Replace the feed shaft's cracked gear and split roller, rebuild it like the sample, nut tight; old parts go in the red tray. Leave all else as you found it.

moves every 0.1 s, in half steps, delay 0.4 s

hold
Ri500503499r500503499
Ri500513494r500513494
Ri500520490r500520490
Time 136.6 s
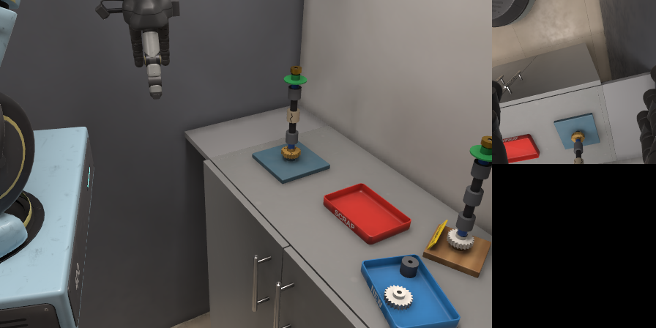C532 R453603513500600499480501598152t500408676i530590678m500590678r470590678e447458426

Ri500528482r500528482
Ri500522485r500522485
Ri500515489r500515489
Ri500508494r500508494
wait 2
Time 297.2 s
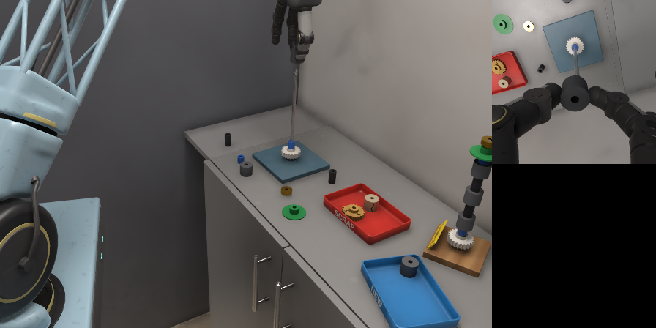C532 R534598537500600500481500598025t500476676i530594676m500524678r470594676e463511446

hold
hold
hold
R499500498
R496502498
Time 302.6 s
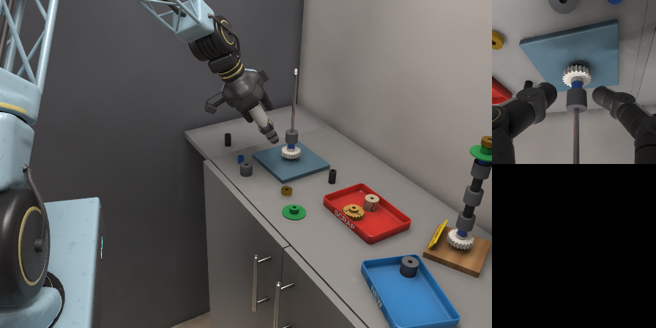C532 R516648530547587511477500597041t500468676i530605671m500532679r470606671e426513455

R575502413490508529500i500503498e586496475
R589498438490522532500e590516492
R606496473493542535500e595544516
R616494501496560535500e599566534
R606498539499576530500e585586554
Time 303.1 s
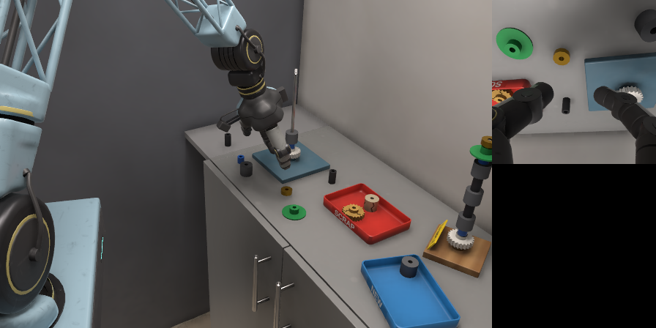C532 R524650503531594511466500594044t500465676i530623659m500533679r470623658e444501441

R588506567502582521500e564594564
R563518583502580512500
R544526583502572506500
R526538562501552502500
R513544534502528499500
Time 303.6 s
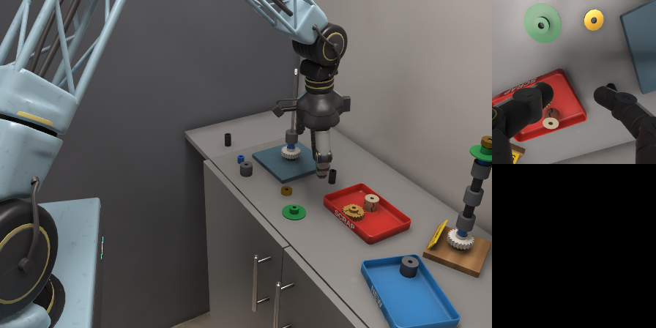C532 R548649498506600500505500600044t500465676i530625657m500533679r470624657e466512446

R502532512503510497500
R500514503
hold
hold
hold
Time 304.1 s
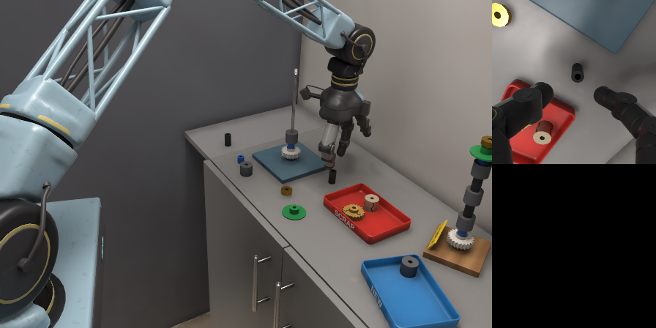C532 R558657515499600499555501584044t500465676i530625657m500533679r470624657e473532459

R498522501t500504499m500496499
R497544503t500506499m500494499
R497558503m500494500
R498548504t500505500m500495500
R500528500t500505500m500496500e502520512
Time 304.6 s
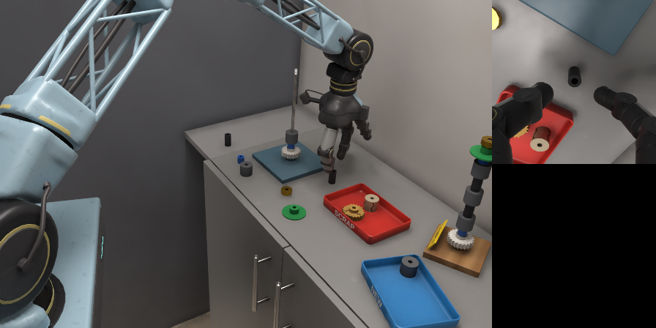C532 R558659515500600500555500583044t500465676i530625657m500533679r470624657e473533459

Rm500495500
Rt500505500m500495500
Rt500505500m500495500
Rm500495500
Rt500505500m500495500
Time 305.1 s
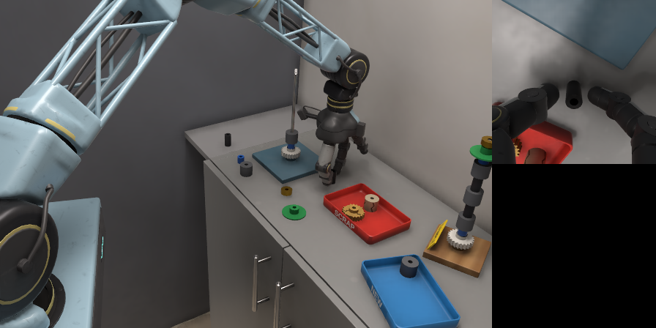C532 R558670516500600500555500583030t500472676i530625657m500525678r470624657e475539462

Rt500505500m500495500
Rm500495500
Rt500501500m500499500
Rt500502499i500499501m500496498r500499501
Rt500505498i500493506m500491496r500495505
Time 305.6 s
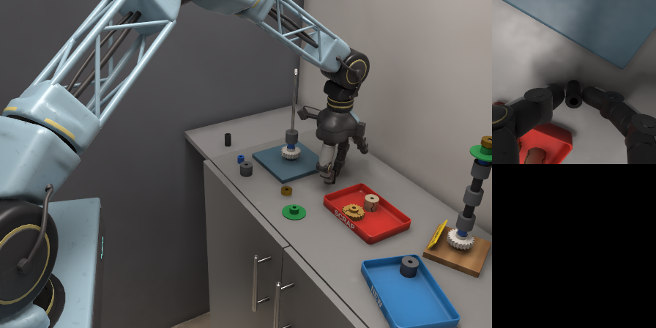C532 R558669516500600500555500583018t500477676i530625657m500519678r470624657e475539462

Rt500506498m500489496r500493506
Rt500507498i500493506r500492506
R500488500i500492506r500490507
R500470500i500492506r500493505
R497440500500496500500t500506498i500492506
R494414500500492500500i500492505r500501499
